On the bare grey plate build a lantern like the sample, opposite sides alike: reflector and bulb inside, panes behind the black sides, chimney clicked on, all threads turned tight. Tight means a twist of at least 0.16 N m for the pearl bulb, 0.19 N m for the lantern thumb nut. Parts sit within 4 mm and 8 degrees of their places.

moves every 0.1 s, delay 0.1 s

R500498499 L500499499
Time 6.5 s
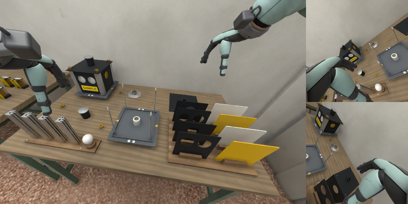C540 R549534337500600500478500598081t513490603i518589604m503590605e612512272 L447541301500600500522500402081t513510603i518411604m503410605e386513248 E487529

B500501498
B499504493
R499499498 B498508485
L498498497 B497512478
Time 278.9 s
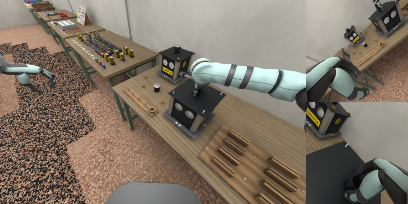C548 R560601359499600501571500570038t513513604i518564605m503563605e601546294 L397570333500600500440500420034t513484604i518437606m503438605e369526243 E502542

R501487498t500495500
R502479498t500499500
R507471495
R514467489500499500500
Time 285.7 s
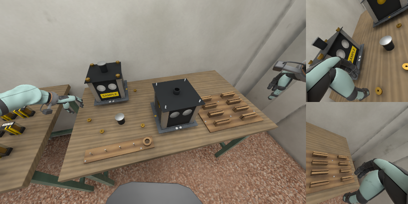C547 R608569325500600500561500579050t513508605i518570605m503571605e630527240 L394620347500600500444500417038t513486604i518435605m503436605e369551262 E502542

L498550511500498500500
L498547507
L499536504501499501500
L500523501
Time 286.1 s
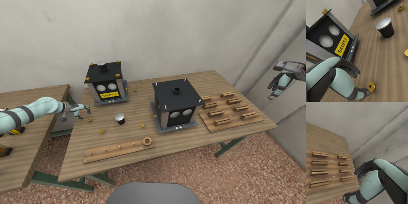C548 R608569325500600500561500579050t513508605i518570605m503571605e630527239 L393644352501600499446500416038t513486604i518435605m503436605e374566269 E502542

L500511499
hold
hold
hold
hold
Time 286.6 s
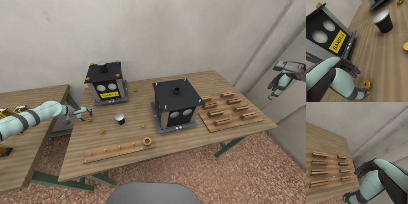C548 R608569325500600500561500579050t513508605i518570605m503571605e630527239 L393649353500600500446500416038t513486604i518435605m503436605e375571270 E502542

L500506500
L499513500
L499514500
L500512500t500497500i500502500m500503500
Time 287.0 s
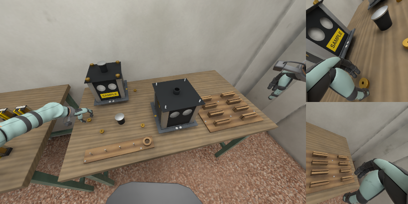C548 R608569325500600500561500579050t513508605i518570605m503571605e630527239 L393652353500600500446500416038t513486604i518435605m503436605e376573271 E502542

L501507499t500495500i500504500m500505500
Lt500495500
L500499499t500496500i500504500m500505500
Lt500496500i500504500m500505500
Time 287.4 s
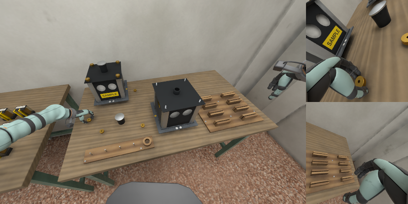C548 R608569325500600500561500579050t513508605i518570605m503571605e630527239 L393656353500600500446500416030t513481604i518439605m503440605e378576271 E502542

Li500504500m500505500
Lt500496500i500504500m500505500
Lt500496500i500504500m500505500
Lt500496500i500504500m500505500
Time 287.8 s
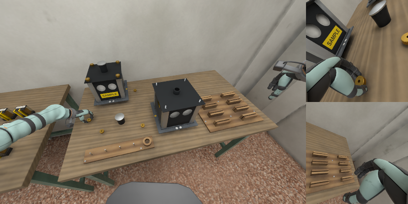C548 R608569325500600500561500579050t513508605i518570605m503571605e630527239 L393656353500600500446500416022t513478604i518443605m503445605e378576272 E502542

Lt500501500i500504500m500499500
Li500504501
Lt500498499i500500501m500501499
L500496499t500490498i500502499m500505499
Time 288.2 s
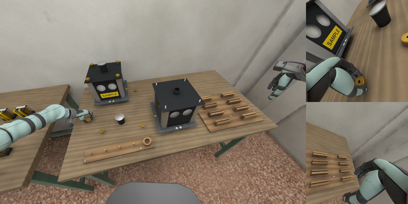C548 R608569325500600500561500579050t513508605i518570605m503571605e630527239 L393656353500600500446500416020t513479605i518447606m503445605e378576272 E502542

L501485499t501485496i500505497m500506498
L502472499t501488497
L506459500t500488497i500507498m501506498
L511451500t500487497i499507498m501507498e491464498
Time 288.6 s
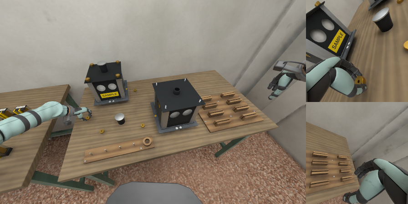C548 R608569325500600500561500579050t513508605i518570605m503571605e630527239 L393648353500600500446500416016t514476604i518447605m503447605e376572270 E502542

L514448500t500485495i499508497m501507497
L515448500t501483495i499509497m500508497
L515447500
L515447500
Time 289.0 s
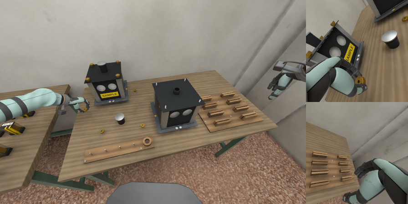C548 R608569325500600500561500579050t513508605i518570605m503571605e630527239 L399626354500600500446500416016t514475604i517447605m503447606e372557269 E502542

L515448500
L516448501
L517448501
L519451500
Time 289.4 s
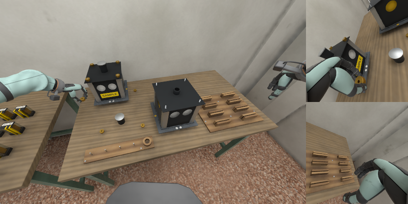C548 R608569325500600500561500579050t513508605i518570605m503571605e630527239 L406604354500600500447500416016t514475604i517447605m503447606e371546267 E502542

L527459501e506485507
L534469502
L531482501
L523492500
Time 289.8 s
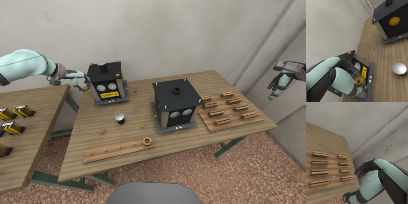C548 R608569325500600500561500579050t513508605i518570605m503571605e630527239 L418588355500600500446500416016t514475604i517447605m503447606e373540269 E502542

L512497500t499484495
hold
hold
hold
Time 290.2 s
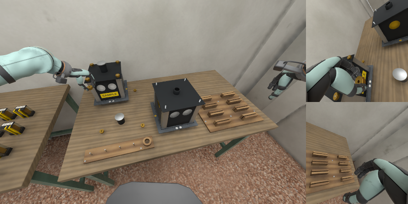C548 R608569325500600500561500579050t513508605i518570605m503571605e630527239 L423588355500600500446500416016t513475604i517447605m503447606e374539272 E502542

hold
L512499496500498500500
L526500493500495500500
L538500491501492500500
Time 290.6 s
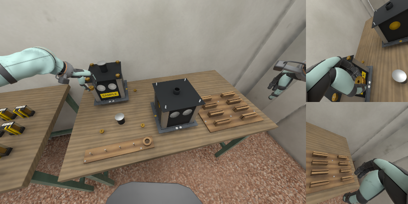C548 R608569325500600500561500579050t513508605i518570605m503571605e630527239 L426588354500600500448500414016t513475604i517447605m503447606e375539272 E502542

L547499490501490500500
L550499489500490500500
L550500489500489500500
L550500488500489499500m501509496
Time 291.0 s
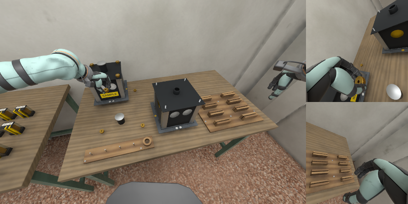C548 R608569325500600500561500579050t513508605i518570605m503571605e629527239 L446589350499600500461500408016t513475604i517447605m503447606e379539279 E502542

L549500488500489499500
L549500488500489499500
L550500488500489499500
L549500489500489500500
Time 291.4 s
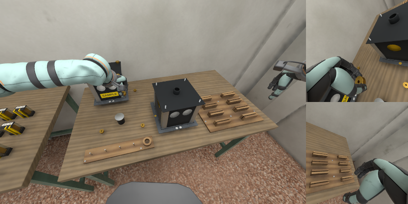C548 R608569325500600500561500579050t513508605i518570605m503571605e629527239 L468589345500600500477500403016t513475604i517448605m503447605e391540293 E502542

L550500489500489500500
L549500488500490499500
L549500488500490499500
L549499488500489500500
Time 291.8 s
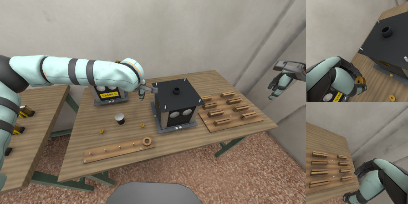C548 R608569325500600500561500579050t513508605i518570605m503571605e629527239 L490590341500600500493500400016t513475604i517448605m503447605e411537305 E502542

L548499488500489500500
L543500489500490499500
L537502491500492499500
L524507494501495499500
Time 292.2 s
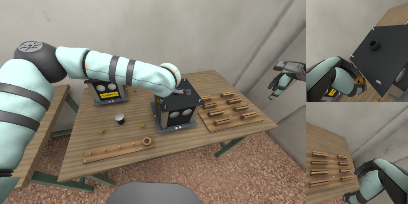C548 R608569325500600500561500579050t513508605i518570605m503571605e629527239 L508591337499600500507500400016t513475604i517448605m503447605e436533310 E502542

L510510496
L502506498500499500500i500505498
L499501499
hold
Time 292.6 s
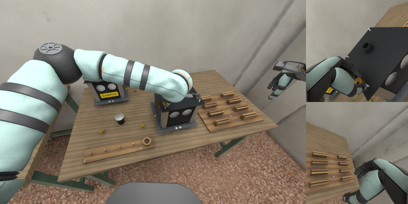C548 R608569325500600500561500579050t513508605i518570605m503571605e629527239 L515595335499600500513500401015t513475604i517450604m503447605e445534310 E502542

hold
L500500499
L501501499500500499500
hold
